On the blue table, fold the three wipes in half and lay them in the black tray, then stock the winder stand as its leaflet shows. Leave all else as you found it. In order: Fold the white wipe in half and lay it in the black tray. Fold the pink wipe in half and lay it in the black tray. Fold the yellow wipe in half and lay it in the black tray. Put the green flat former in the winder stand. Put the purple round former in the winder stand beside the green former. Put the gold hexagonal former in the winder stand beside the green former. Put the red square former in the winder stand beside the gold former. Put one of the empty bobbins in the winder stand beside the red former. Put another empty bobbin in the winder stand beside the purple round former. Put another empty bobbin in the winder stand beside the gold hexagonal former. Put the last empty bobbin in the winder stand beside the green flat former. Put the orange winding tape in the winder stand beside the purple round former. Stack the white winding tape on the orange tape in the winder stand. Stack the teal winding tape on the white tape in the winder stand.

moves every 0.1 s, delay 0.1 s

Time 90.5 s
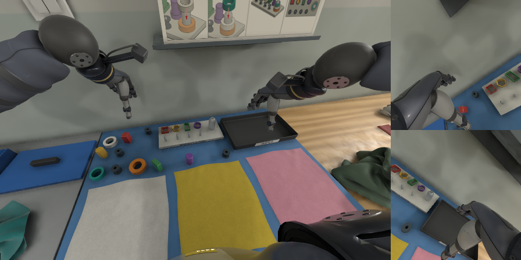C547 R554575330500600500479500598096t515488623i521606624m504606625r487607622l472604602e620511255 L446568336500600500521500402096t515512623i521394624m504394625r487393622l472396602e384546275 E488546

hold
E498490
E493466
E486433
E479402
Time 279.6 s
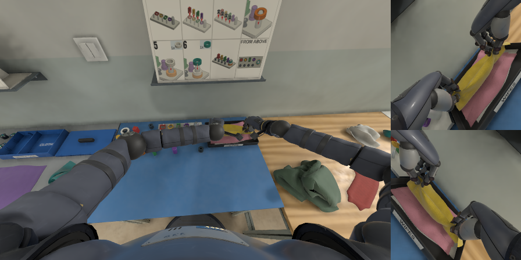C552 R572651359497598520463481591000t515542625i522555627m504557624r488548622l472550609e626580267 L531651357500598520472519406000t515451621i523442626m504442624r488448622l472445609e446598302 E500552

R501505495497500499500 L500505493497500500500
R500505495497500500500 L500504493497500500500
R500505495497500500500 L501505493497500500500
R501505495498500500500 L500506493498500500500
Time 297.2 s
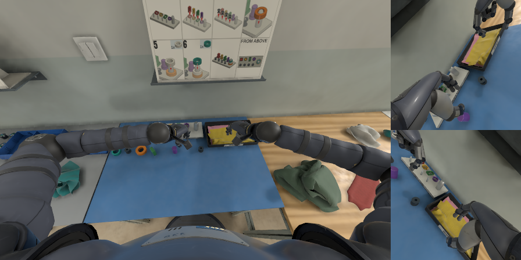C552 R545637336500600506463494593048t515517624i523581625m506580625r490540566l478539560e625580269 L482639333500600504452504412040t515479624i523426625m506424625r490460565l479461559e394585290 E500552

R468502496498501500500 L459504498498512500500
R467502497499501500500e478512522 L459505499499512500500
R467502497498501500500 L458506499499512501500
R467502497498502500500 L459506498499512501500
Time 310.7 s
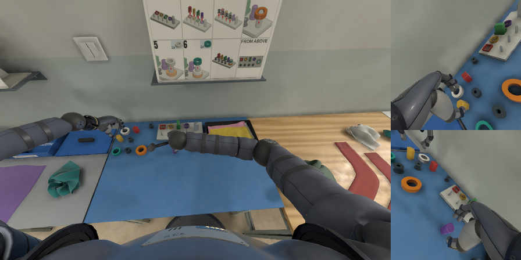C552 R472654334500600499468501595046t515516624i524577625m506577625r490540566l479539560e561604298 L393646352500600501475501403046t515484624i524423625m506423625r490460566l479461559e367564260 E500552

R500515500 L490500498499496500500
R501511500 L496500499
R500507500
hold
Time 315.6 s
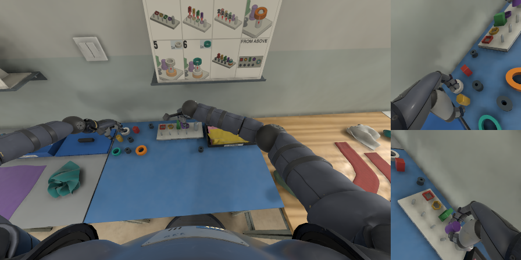C552 R483645369502600500464501593018t514528624i524561625m506561624r490543556l478542551e561592305 L389654354500600500470500405043t515482624i524424625m506424625r490460566l479461560e368568263 E500552

R506509518t503517495m500496498 L500511499e502501504
R504512513 L500509500
R502512508 L500507500
R501509504 L500505500
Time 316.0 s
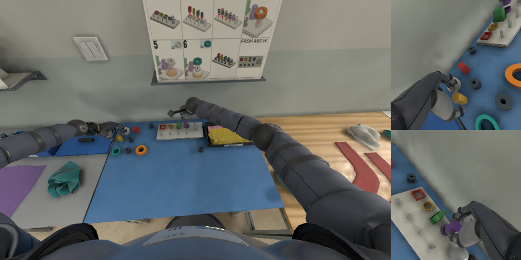C552 R486649377502600500463500593018t515528624i524562625m506562624r490543556l478542551e558592305 L389658354500600500470500405043t515482624i524424625m506424625r490460566l479461560e369569264 E500552

R501506501 L500503500
hold
hold
Ri497488496
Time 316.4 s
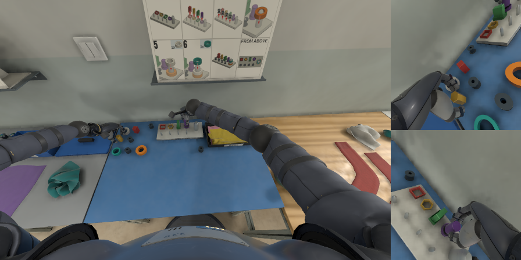C552 R486652378502600500463500593018t515528624i525562625m506562624r490543556l478542551e557593305 L389660354500600500470500405043t515482624i524424625m506424625r490460566l479461560e369570265 E500552

hold
R500500500
R500501500500500501500
R500502500500500502500
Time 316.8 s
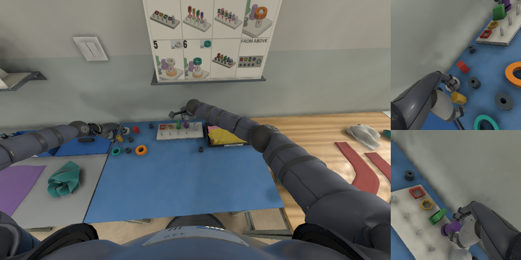C552 R486652378501600501463500593019t515528624i524562625m506562624r490543556l478542551e557593305 L389660354500600500470500405043t515482624i524424625m506424625r490460566l479461560e369570265 E500552

R501503500
R501504500500500501500
R500504500
R500504500
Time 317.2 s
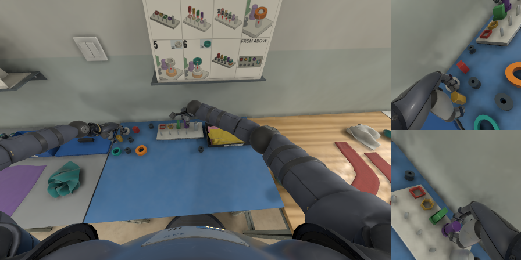C552 R486654378499600501463499593019t515528624i524562625m506562624r490543556l478542551e557594305 L389660354500600500470500405043t515482624i524424625m506424625r490460566l479461560e369570265 E500552

R500504499
R501504499
R501505500
R500504501
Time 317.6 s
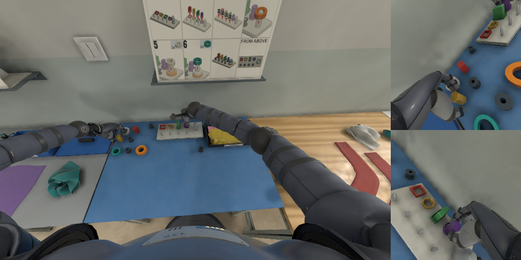C552 R486655378499600501463499593019t515528624i524562625m506562624r490543556l478542551e557594304 L389660354500600500470500405043t515482624i524424625m506424625r490460566l479461560e369570265 E500552

R500503500
R500502499
R500503500m500496499
R500503500
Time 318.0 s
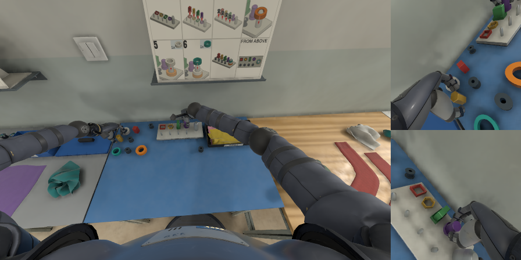C552 R486656378499600501463499593018t515528624i524562625m506562624r490543556l478542551e557595304 L389660354500600500470500405043t515482624i524424625m506424625r490460566l479461560e369570265 E500552

R500500500
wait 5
Rt502514496i498489496m500496499 Lt500498500i500502500m500502500
Rt501506499i499495499m500499500 Lt500495500i500504500m500505500
Rt500499500i500501500m500501500
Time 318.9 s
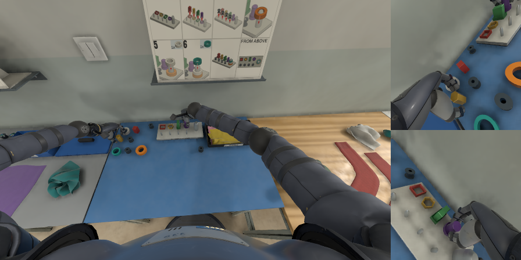C552 R486656378499600501463499593019t514528624i524562625m506562625r490543556l478542551e557595304 L389660354500600500470500405043t515482624i524424625m506424625r490460566l479461560e369570265 E500552

R500501499t500498500i500502500m500502500 Lt500496500i500504500m500505500
Rt500497500i500503500m500503500 Lt500497500i500504500m500505500
Rt500496500i500504500m500504500 Lt500497500m500505500
Rt501492500i500511500m500510500r500500503l501498502 Lt500497500i500503500m500505500
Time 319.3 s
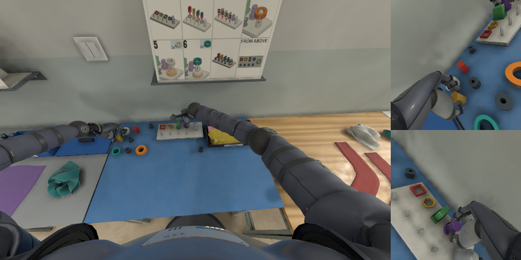C552 R486657378499600501463499593023t514526624i524564626m506564625r490543556l478542551e557595304 L389660354500600500470500405032t515477624i524430625m506431625r490460566l479461560e369570265 E500552

Rt501494500i500509500r500499504l500499503 Lt500497500i500504500m500505500
Rr500498507l501498506 Lt500497500m500505500
Rt500499500l500499504 Lt500496500i500504500m500505500
Rr500500504 Lt500496500i500504500m500499500
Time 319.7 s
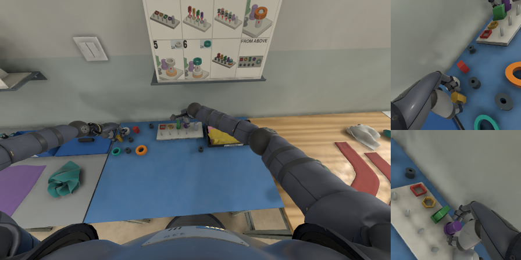C552 R486657378499600501463499593040t515519624i524574626m506574625r490541560l478541554e557595304 L389660354500600500470500405024t515474624i524434625m506436625r490460566l479461560e369570265 E500552

Rr500500502l500500502 Lt500501500
Rr500500502 Li500504500
Lt500498499i499500500m500502499
Rr500500502l500500501 Lt500491498i499502499m500505498r500500499l500500499
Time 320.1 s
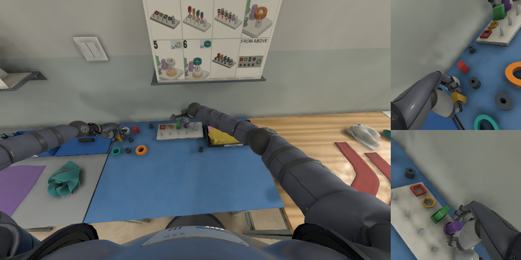C552 R486657378499600501463499593040t515519624i524574626m506574625r490541564l478540558e557595304 L389660354500600500470500405023t515474624i524437625m506435625r490460566l479461560e369570265 E500552

Rr500499501 Lt501490498r500500497l501500497
R500499500 Li500503499m500504499
R500494500 Lt500491498i500504499m500505498r500500497
R500488499l501499501 Lt500489498i499505499m500506498r500500497l501500497
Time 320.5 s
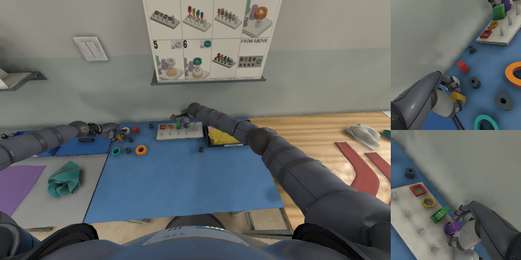C552 R486656378499600501463499593040t515519624i524574626m506574625r490540566l478540559e557595304 L389660354500600500470500405019t516471624i524438625m506437625r490460564l479461557e369570265 E500552

R502482496 Lm500507498
R503478492 Lt500489497r500500497
R504479488 Lt500488497r500500497l500500498
R505482484t500498500i500502500m500503500 Li499505498l500500498
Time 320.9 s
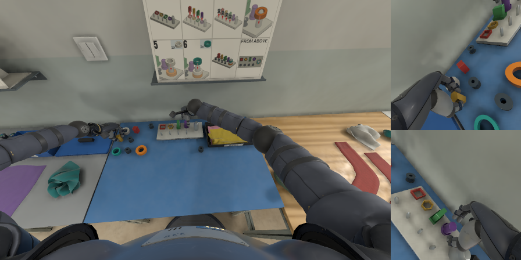C552 R487649376499600501463499593040t515519624i524574626m506574625r490540566l479539560e560593305 L389660354500600500470500405018t516470624i523438625m506437625r490460561l480461555e369570265 E500552

R507487480t500496500i500504500m500504500 Lm499508497r500499497l500500498
R510493477 Lt499488496l500499498
R511497475499500500500 Lt499487496
R511498475e521501495 Lr499499499
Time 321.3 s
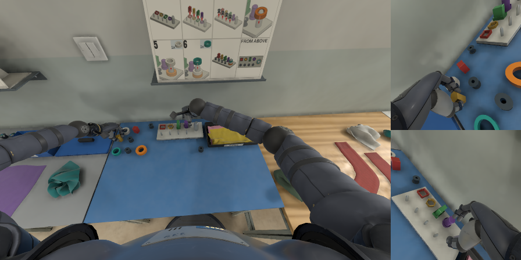C552 R490643368499600501463499593047t515516624i524578626m506578625r490540566l479539560e569594303 L389660354500600500470500405017t516470624i523439624m506437625r491460557l479461552e369570265 E500552

R511498475 Ll500499499
R512498475 Lt500486496r499499499
R513499475499500499500 Lm500508497r500498499
R513500476 Li500505499l500499500
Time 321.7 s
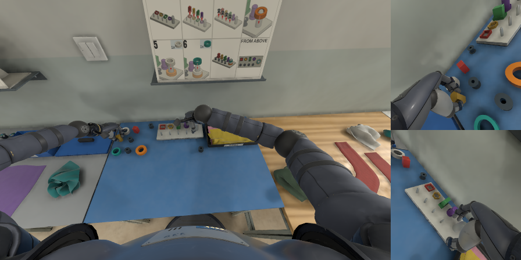C552 R495642356499600501463499593048t515515624i524578626m506578625r490540566l479539560e579595300 L389660354500600500470500405017t515470624i523439624m505437625r490459556l478459551e369570265 E500552

R514501476 Lm500509497
R515503477 Lt499485495m500509496
R516503478
R516503478
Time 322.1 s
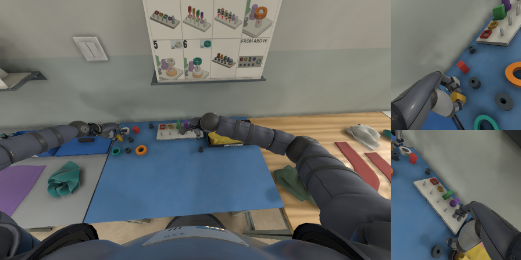C552 R501642346500600500463500593048t515515624i524578626m506578625r490540566l479539560e587597296 L389660354500600500470500405017t515470624i524440625m506437625r490457556l478458551e369569265 E500552

R515503479
R513503481e516499491
R510502485
R507501490
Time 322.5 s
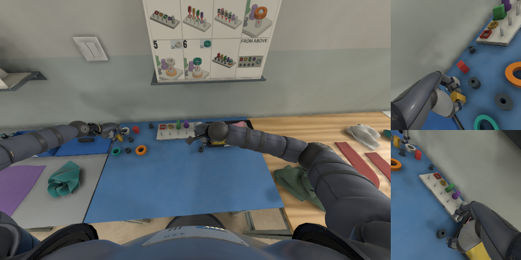C552 R508644336500600500463500593048t515515624i524578626m506578625r490540566l479539560e595598291 L389660354500600500470500405017t515469624i524439625m506437625r490457556l478458551e369570265 E500552

R504501495
hold
hold
R500500500 L500492500
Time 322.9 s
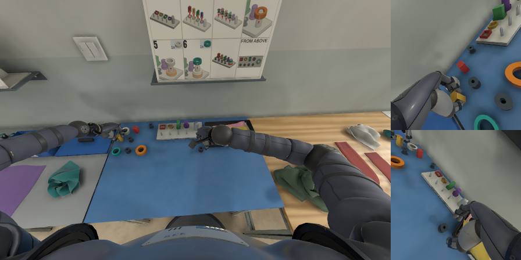C552 R510644334500600500463500593048t515515624i524578626m506578625r490540566l479539560e597598289 L389660354500600500470500405017t515469624i524439625m506437625r490457556l478458551e369570265 E500552

L502484500
L506478502
L511476503500499500500
L517477505500498500500
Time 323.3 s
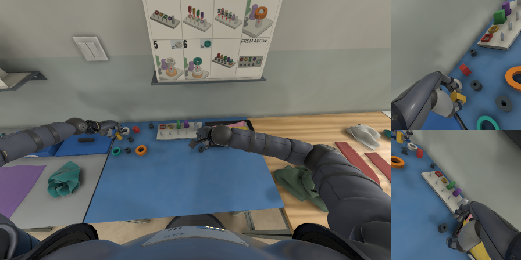C552 R510644334500600500463500593048t515515624i524578626m506578625r490540566l479539560e597598289 L390654354500600500470500405017t515469624i524439625m506437625r490457556l478458551e368567263 E500552

L522480506500497500500
L526485507500497500500
L528491509500498500500
L530496509500498500500m500511496
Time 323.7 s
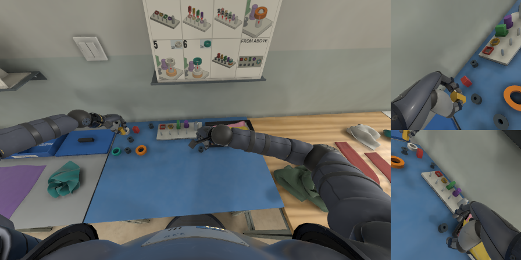C552 R510644334500600500463500593048t515515624i524578626m506578625r490540566l479539560e597598289 L399645357500600500474500404017t515469624i524439625m506437625r490457556l478458551e368564265 E500552

L531498509500497500500e509500518
L531499510500497500500
L531499510500497500500
L531500509500497500500
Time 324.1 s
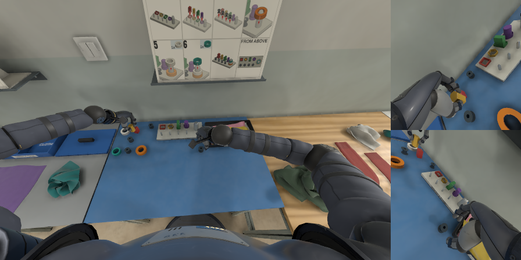C552 R510644334500600500463500593048t515515624i524578626m506578625r490540566l479539560e597598289 L413644361500600500478500403017t515469624i524439625m506437625r490457556l478458551e372565272 E500552

L530499509501497500500
L530499509501497500500
L531499509
L531500509500498500500
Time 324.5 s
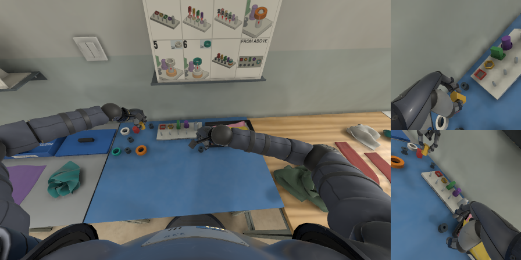C552 R510644334500600500463500593048t515515624i524578626m506578625r490540566l479539560e597598289 L427644365500600501482501402017t515469624i524439625m506437625r490457556l478458551e378568280 E500552

L530500510500497500500
L530499510501497500500e519502521
L531499509501497501500e520502520
L531499509500497501500
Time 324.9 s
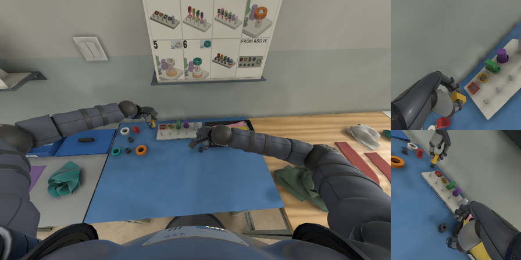C552 R510644333500600500463500593048t515515624i524578626m506578625r490540566l479539560e597598289 L440644369500600501486501401017t515469624i524439625m506437626r490457556l478458551e385570288 E500552

L530501509500497500500
L529504509
L528507508500498500500
L522510507500498500500
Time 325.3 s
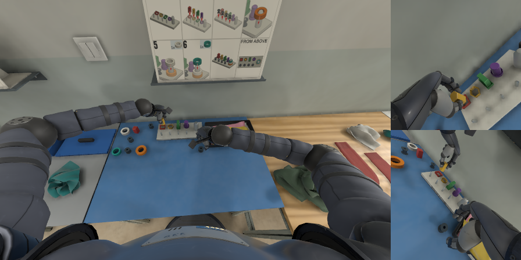C552 R510644334500600500463500593048t515515624i524578626m506578625r490540566l479539560e597598289 L454645374499600501490501401017t515469624i524439625m506437626r490457556l478458551e395573296 E500552

L516513505
L509512502
L504509501
L501505500
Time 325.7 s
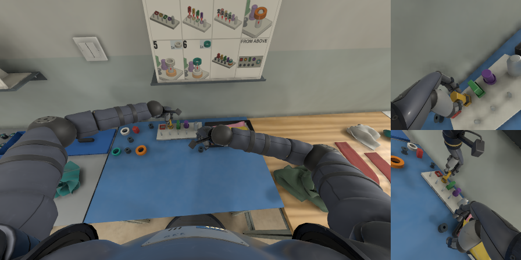C552 R509644333500600500463500593048t515515624i524578626m506578625r490540566l479539560e597598289 L461650376499600501492501400017t515469624i524439625m506437626r490457556l478458551e402577299 E500552

Lt499486496m500511495e501497502
hold
hold
hold
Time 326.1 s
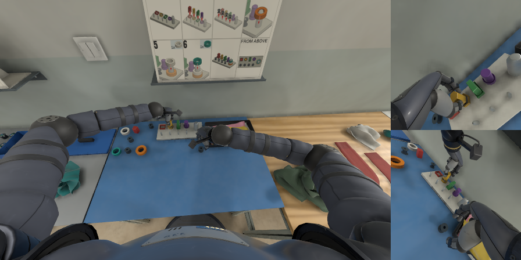C552 R510644334500600500463500593048t515515624i524578626m506578625r490540566l479539560e597598289 L462651376499600501492501400017t515470624i524440625m506437625r490457556l478458551e402577300 E500552

L500500500501499500500
L500501500
L501503500
L500504500501500500500
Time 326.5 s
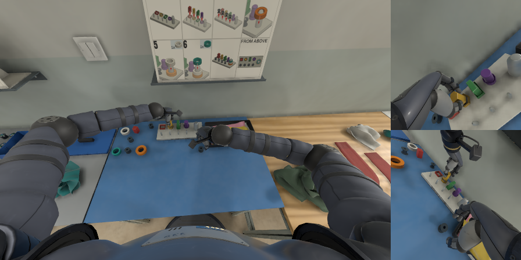C552 R510644334500600500463500593048t515515624i524578626m506578625r490540566l479539560e597598289 L462652376499600502493502400017t515470624i524440625m506437625r490457556l478458551e403577300 E500552

L500503500
L500503500
L500503500
L500503500
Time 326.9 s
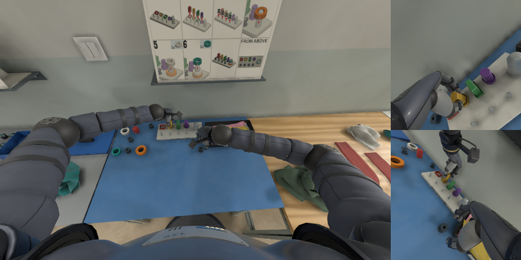C552 R510644334500600500463500593048t515515624i524578626m506578625r490540566l479539560e597598289 L462653376499600503493503400017t515470624i524440625m506437625r490457556l478458551e403578300 E500552

L500503500
L500504500
L500504500
L500503500
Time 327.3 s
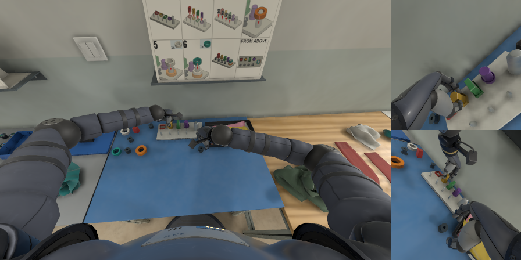C552 R510644334500600500463500593048t515515624i524578626m506578625r490540566l479539560e597598289 L462655376499600503493503400017t515470624i524440625m506437625r490457556l478458551e403579300 E500552

L500503500
L500503500
L500503499
hold
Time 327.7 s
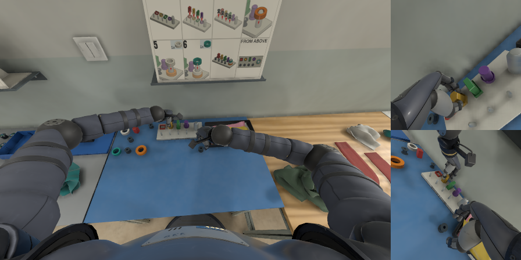C552 R510644334500600500463500593048t515515624i524578626m506578625r490540566l479539560e597598289 L462656377499600503493503400017t515470624i524440625m506437625r490457556l478458551e404580300 E500552

hold
L500500500
hold
hold
hold
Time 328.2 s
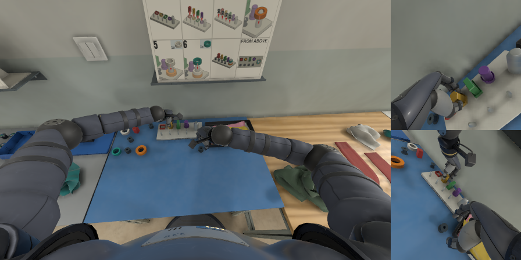C552 R510644334500600500463500593048t515515624i524578626m506578625r490540566l479539560e597598289 L462656376499600503493503400017t515470624i524440625m506437625r490457556l478458551e404580300 E500552

L500500500
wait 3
Lt500489497i499502499m500508496
Lt500497499i500501500m500502499
Lt500501500i500499500m500499500
Lt500502500i500498500m500498500
Lt500503500i500496500m500497500
Lt500504500i500494500m500496500
Lt500508500i500490500m500492500r500501502l500500503
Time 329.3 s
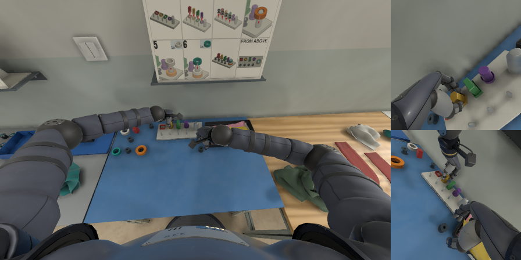C552 R510644334500600500463500593048t515515624i524578626m506578625r490540566l479539560e597598289 L462656376499600503493503400023t515473624i524437625m506434625r490457556l478458551e404580300 E500552

Lt500506500r500502506l500501504
Lr500502504l501502506
Li500498501r500503504l500501503
L500499500r500502503
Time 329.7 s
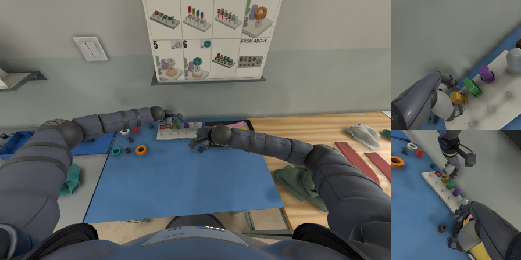C552 R510644334500600500463500593048t515515624i524578626m506578625r490540566l479539560e597598289 L462656376499600503493503400037t514479624i524428625m506427625r490459561l478460556e404580300 E500552

L500495499r500501503l500500502
L498490499r500500502
L495485499r500500502
L491482498r500499502
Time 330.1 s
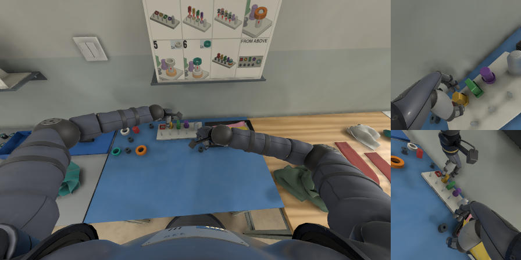C552 R510644334500600500463500593048t515515624i524578626m506578625r490540566l479539560e597598289 L461653376499600503493503400038t514480624i524427626m506426625r490461564l478460558e403579299 E500552

L486483498l500501501
L481488497t501503500i500497500m500497500
L478494497499501500500
L476498497499502500500i500497500l501500501
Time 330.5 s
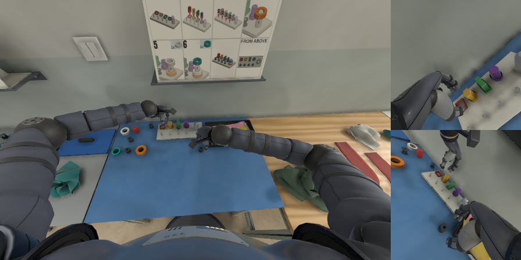C552 R509644334500600500463500593048t515515624i524578626m506578625r490540566l479539560e597598289 L454647375499600503492503400040t515481624i524426626m506425625r490460566l478461559e397575297 E500552

L476499497499502500500e485493490
L476500496499502500500e486493490
L475501496500502500500e486495489
L475502496500502500500
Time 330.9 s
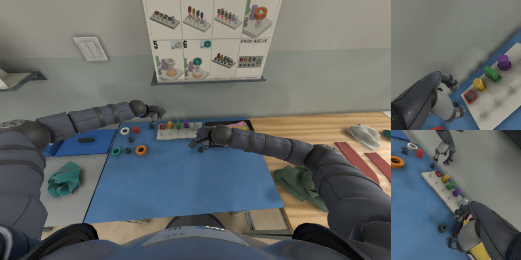C552 R510644334500600500463500593048t515515624i524578626m506578625r490540566l479539560e597598289 L443647374499600502489501401044t515482624i524424626m506424625r490460566l479461560e390573292 E500552

L475501497499502500500
L475500497499502500500
L476500497500502500500
L476500497500502500500
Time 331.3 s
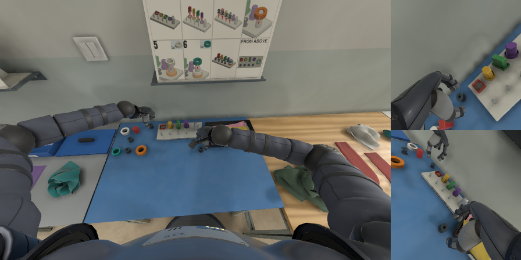C552 R510644334500600500463500593048t515515624i524578626m506578625r490540566l479539560e597598289 L432647372499600501486501401044t515482624i524424626m506424625r490460566l479461560e385571287 E500552

L475501496499502500500
L475501497499502500500
L476501497499502500500
L476502497500502500500e493495493
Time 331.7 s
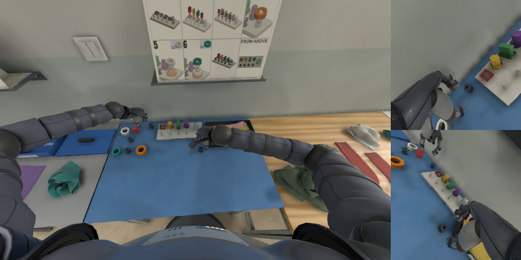C552 R510644334500600500463500593048t515515624i524578626m506578625r490540566l479539560e597598289 L421648371499600500483500401044t515482624i524424626m506424625r490460566l479461560e380570283 E500552

L477506497
L479509498
L483515498499500500500
L487518499
